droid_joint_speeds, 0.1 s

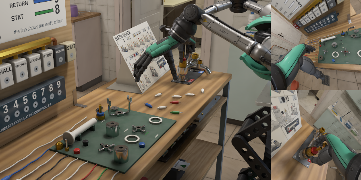R joints 113 34 -116 97 80 -102 141, 507 -215 120, -1 -1 -100, 12 -99 1, 46, tips 15 17 124, 24 77 126, 6 77 125, -10 39 65, -22 39 60. L joints 100 122 -68 130 83 -81 36, 312 494 273, 1 0 -100, -88 -47 -1, 96, tips 15 12 123, 21 -106 124, 4 -106 125, -13 -107 122, -28 -104 102. Torso joints 271. Base. Camera -158 1464 648, 46 -81 -36, -87 -49 0

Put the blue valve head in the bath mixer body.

[0.09, 0.16, -0.01, 0.26, -0.22, 0.16, -0.45, 0.52, 0.000, 0.000, 0.000, 0.000, 0.000, 0.000, 0.000, 0.000, 0.000, 0.000, 0.000, 0.000, 0.000, 0.000, 0.000, 0.00, 0.00, 0.00, 0.00, 0.00, 0.00, 0.00, 0.00, 0.000, 0.000, 0.000, 0.000, 0.000, 0.000, 0.000, 0.000, 0.000, 0.000, 0.000, 0.000, 0.000, 0.000, 0.000, 0.000, 0.000, 0.000, 0.00]
